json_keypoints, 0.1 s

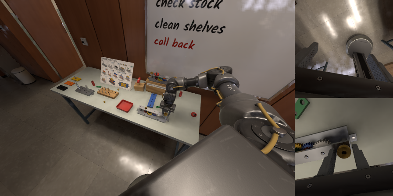R 463 -389 81, 0 0 -100, -78 -62 0, 37. L 466 429 474, 0 0 -100, 0 -100 0, 110. Base. Head -28 46. Camera 121 -38 748, 61 -33 -72, -47 -88 0
{"right": {"points": [462.5, -389.5, 201.1, 485.1, -371.5, 81.1, 440.2, -407.2, 81.0]}, "left": {"points": [466.1, 429.1, 594.2, 466.1, 364.1, 474.2, 466.0, 494.1, 474.2]}, "base": [0.0, 0.0, 0.000], "head": [-0.487, 0.801]}

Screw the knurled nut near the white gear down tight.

{"right": {"points": [462.7, -389.6, 200.9, 473.8, -362.9, 81.0, 451.8, -415.8, 80.9]}, "left": {"points": [466.3, 429.2, 594.2, 466.3, 364.2, 474.2, 466.2, 494.2, 474.2]}, "base": [-0.2, 0.0, 0.000]}
